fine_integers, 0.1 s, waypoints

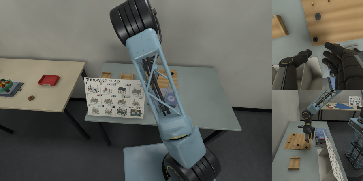R 711 5 954, -2 0 -100, -47 -88 0, 38, tips 0 -32 176, 30 30 178, 0 30 178, -30 29 178. Base. Camera 15 194 1713, 61 -8 -79, -12 -99 0
71084,538,95379,30467,-7617,-240,3807,0,-3175,17592,3034,2991,17779,0,2962,17824,-3034,2906,17785,0,0,0

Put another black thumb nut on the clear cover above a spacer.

72133,669,92280,31101,-4813,-89,3906,0,-3206,17554,3034,2956,17785,0,2971,17821,-3034,2914,17779,9,-1,-1
